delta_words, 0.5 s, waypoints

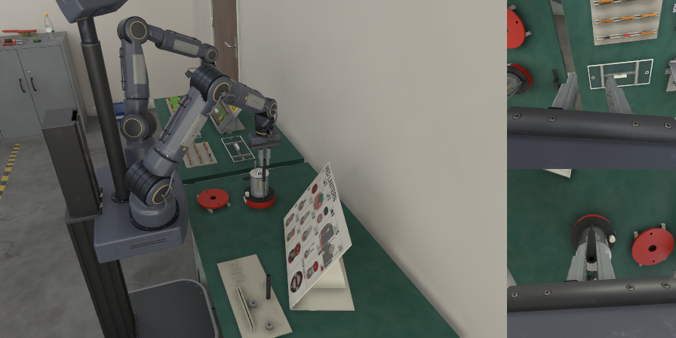R 33 771 1274, 0 100 -1, -94 -1 -33, 12. L -189 676 1604, 0 100 0, -12 0 99, 40. Base. Camera 983, -1 53 85, 100 1 0

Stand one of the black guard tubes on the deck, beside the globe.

R left 1 down 37 tipaway 0 close 4 L right 0 tipaway 0 B500500500
